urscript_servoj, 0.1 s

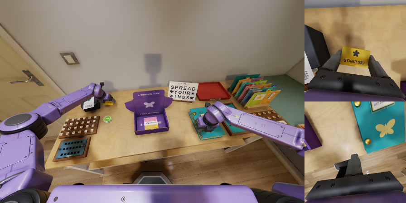R joints 98 80 68 132 51 91 27, 390 -283 932, 8 0 -100, -1 -100 0, 0. L joints 82 48 78 68 69 61 0, 661 352 868, 34 -4 -94, -11 -99 0, 79. Torso joints 792. Base. Head 0 50. Camera 128 0 1504, 64 0 -77, 0 -100 0
servoj([1.7130, 1.3876, 1.1943, 2.2979, 0.8951, 1.5826, 0.4703]) # right
rq_move(255) # right
servoj([1.4264, 0.8379, 1.3655, 1.1841, 1.2124, 1.0626, 0.0024]) # left
rq_move(41) # left
set_torso([0.792])
set_base([0.000, 0.000, 0.0000])
set_head([-0.0002, 0.8738])

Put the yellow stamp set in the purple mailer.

servoj([1.7134, 1.3908, 1.1940, 2.3012, 0.8935, 1.5829, 0.4706]) # right
servoj([1.4804, 0.9036, 1.3465, 1.3323, 1.1538, 1.1040, 0.0872]) # left
rq_move(68) # left
set_base([0.000, 0.000, -0.0003])
set_head([-0.0016, 0.8737])
